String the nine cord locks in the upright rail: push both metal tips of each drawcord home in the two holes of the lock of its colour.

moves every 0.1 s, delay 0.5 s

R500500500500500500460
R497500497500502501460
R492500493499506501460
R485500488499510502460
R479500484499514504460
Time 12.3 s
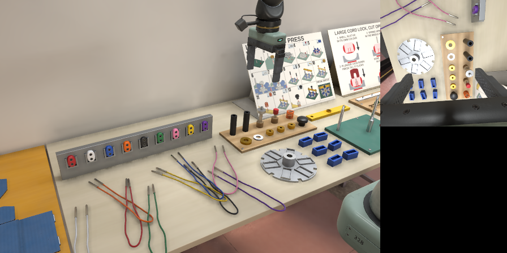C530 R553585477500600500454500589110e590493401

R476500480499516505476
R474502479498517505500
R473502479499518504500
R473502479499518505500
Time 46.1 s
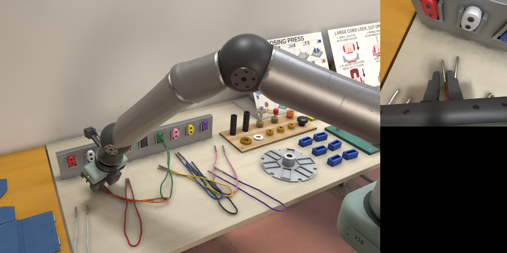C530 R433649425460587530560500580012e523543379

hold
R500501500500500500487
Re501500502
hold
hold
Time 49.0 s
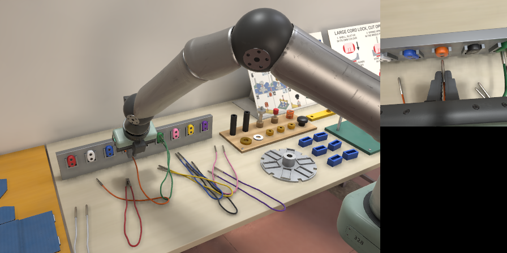C530 R455636446477587544589500547004e528533376

R495499509
R495499509
R495499508
R496499507
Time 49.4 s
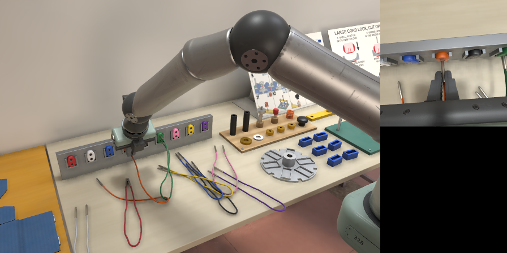C530 R454636449477587544589500546004e528534379

hold
hold
hold
R499499501
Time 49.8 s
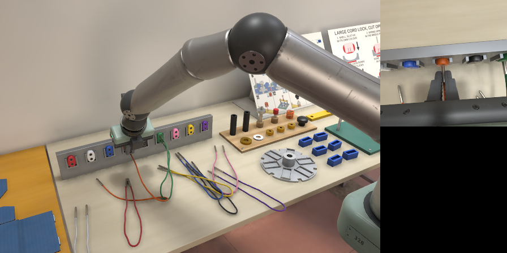C530 R453636451478587543589500546004e527536381

R500499499
hold
hold
R500499499500500500510
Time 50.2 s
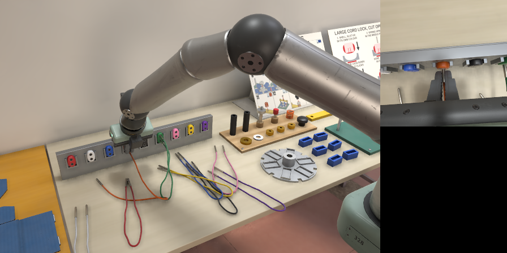C530 R452636452478587544589500546004e527536381

R500499499500500500508
hold
hold
R501500500
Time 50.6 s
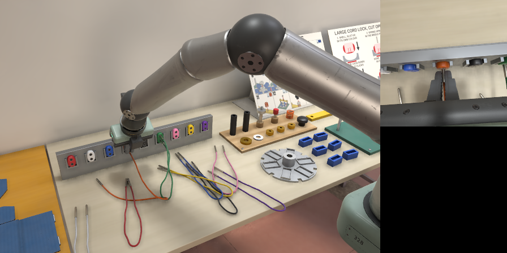C530 R452636452477587544589500546004e527536381

R501494499
R501486497
R502478491500502500500
R504474483500504500500
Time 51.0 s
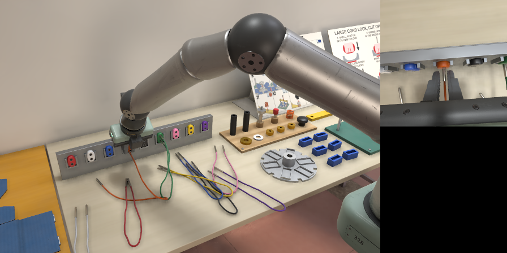C530 R452636452477587544589500546012e527535381

R506479471500504500500e508483476
R507489462500504500500e507486470
R507499458501505500500e504493467
R507506459501505500500e502499467
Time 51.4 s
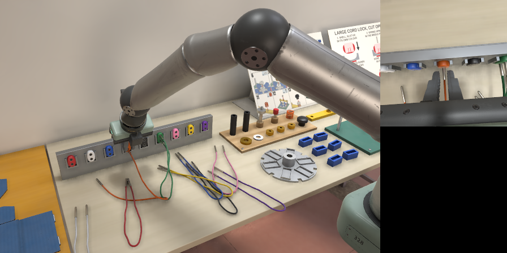C530 R453629449478587545589500545012e529532378

R505510466500504500500e501503472
R504511475500503500500
R503509485
R502505492
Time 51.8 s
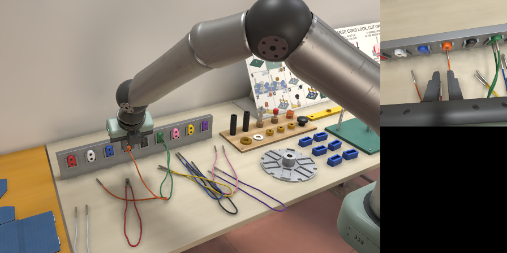C530 R456625432480586546592500539012e532526366

R500503497
R500501499
hold
hold
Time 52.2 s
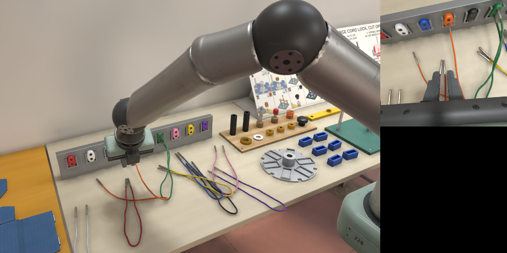C530 R458629423482586547594500535012e532527356

R499504505501501495500
R499509511503501490500
R498514516505500485500
R498516518507501482500
R498522517507501483500
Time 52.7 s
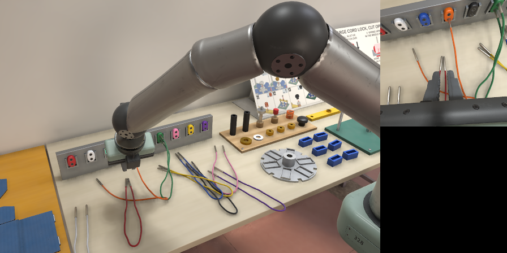C530 R458629422482586547594500535012e532527355

R498526512505500486500
R499523506503500492500
R500518502
R501513500
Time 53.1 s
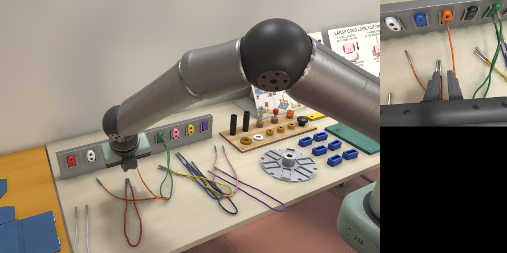C530 R457634427498585552592482534012e525540358

R500510500500500500500
hold
R500502500
R498503499498500504500
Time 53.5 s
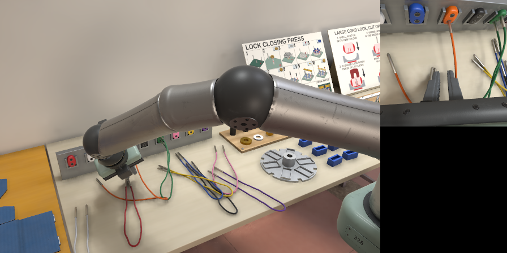C530 R457644431512581558588464532012e519553360

R496504498497500508500
R495504498495500512500
R496505498494500515500
R498505499494500516500
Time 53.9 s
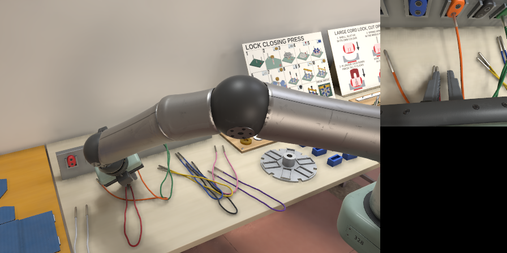C530 R457647431512581558588464532012e519555360

R500505498494500515500
R503503496496500511500
R504500492497500506500
R503501493
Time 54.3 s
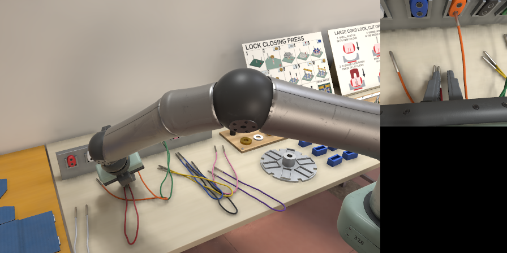C530 R455647431501585553592478533012e521548361

R501501499500500501500
R500501500
hold
hold
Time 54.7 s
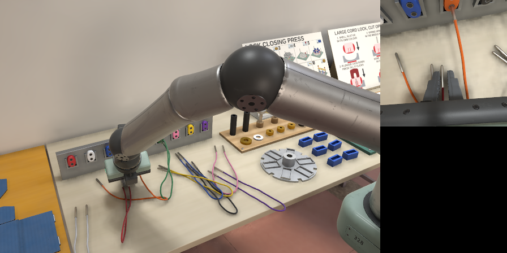C530 R455649429484586548594498534012e524542361

hold
hold
R500501500500500500488
hold
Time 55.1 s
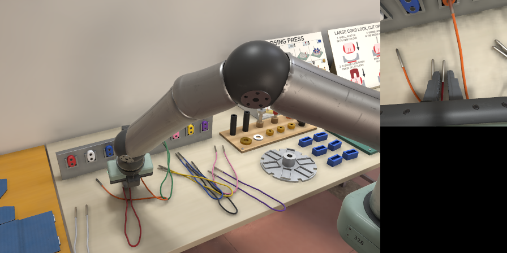C530 R456649428483586547594500534012e524541360

hold
hold
R501500498
R503497492
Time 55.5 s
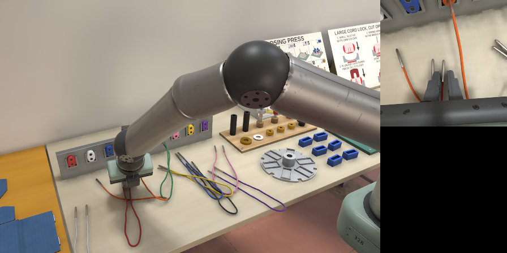C530 R456649428483586547594500534012e524541360

R504488487
R503473487499499501500
R494467489499498501500
R475472489499497501500
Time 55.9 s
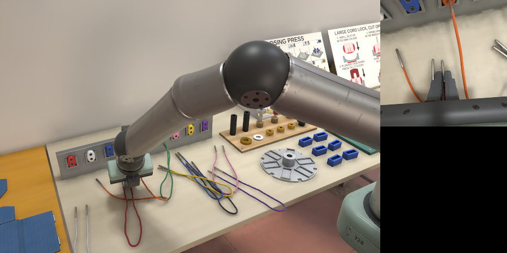C530 R456649428483586547594500534004e524541360

R458482489499496502500
R451491491499495503500
R449498492499495503500
R448502495499495503500
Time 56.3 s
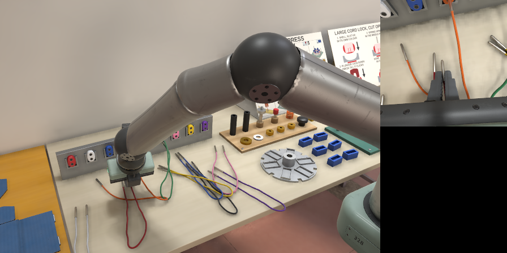C530 R457641423481587546594501535004e528534357

R454504502499495503500
R468505514499497503500
R481504521499498502500
R490502519
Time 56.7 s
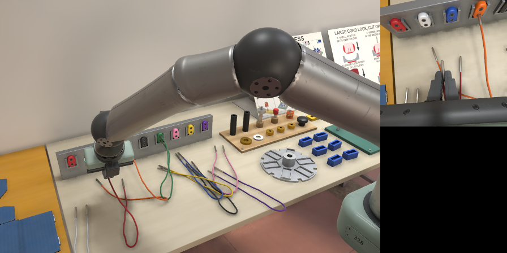C530 R439634419476587544591504541004e524541361

R494501512
R497501507
R498500504
hold
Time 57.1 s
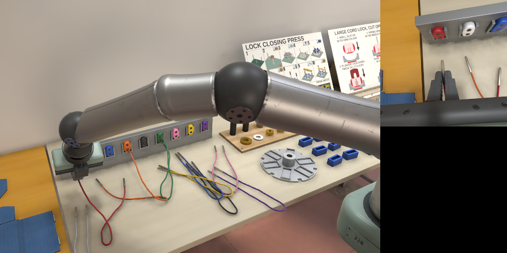C530 R422636422471586541589508545004e519555371

R500500500
hold
hold
hold
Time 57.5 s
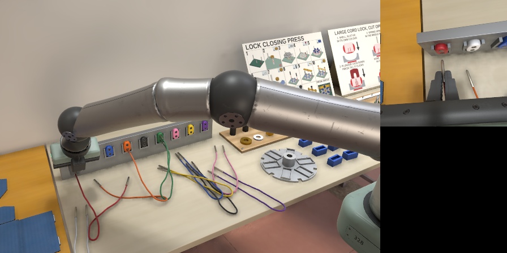C530 R419636427471587541588508546004e518558375

hold
hold
hold
R497500505
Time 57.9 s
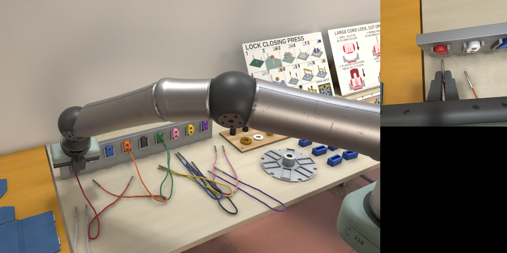C530 R419636427471586541588508546004e518558375

R495500509
R495501509
R496500507
R496500507
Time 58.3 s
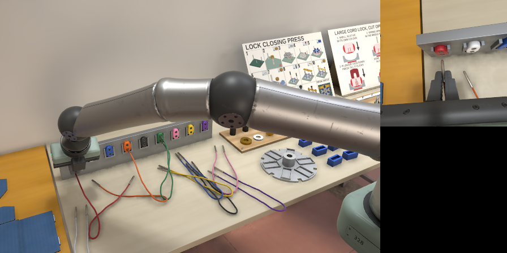C530 R419636427471586541588508546004e518558374

R495499508
R496499508
R496499508
hold
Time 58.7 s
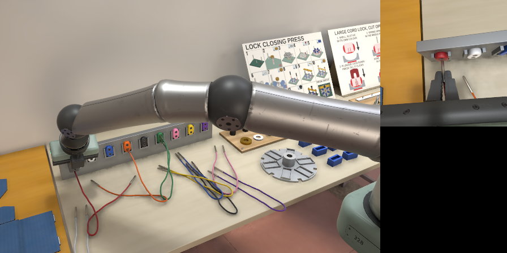C530 R418636430471587541588508546004e517562378

R497500504
R498500502501500501500
hold
hold
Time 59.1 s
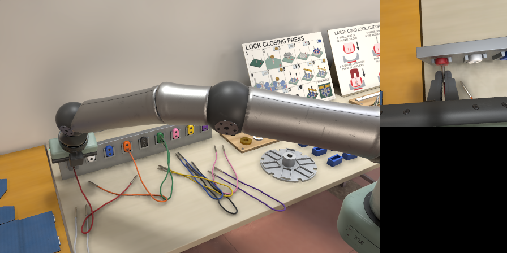C530 R416636432471587540588508546004e517566381

R499499502
hold
hold
R499499500
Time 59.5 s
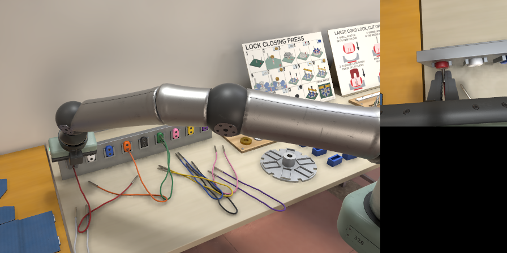C530 R416636433471587540588508546004e517566382

R500499499
hold
hold
hold
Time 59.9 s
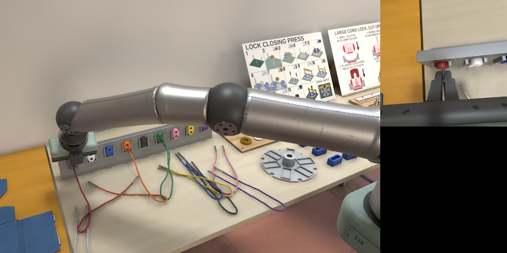C530 R416636433471587540588508546004e517566382

hold
hold
hold
hold
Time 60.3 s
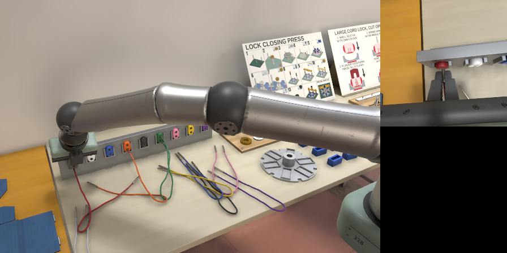C530 R416636433471586541588508546004e517565381

hold
hold
hold
hold
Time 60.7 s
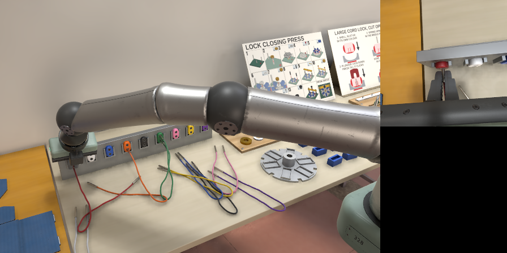C530 R416636433471586541588508546004e517565381

hold
hold
hold
hold
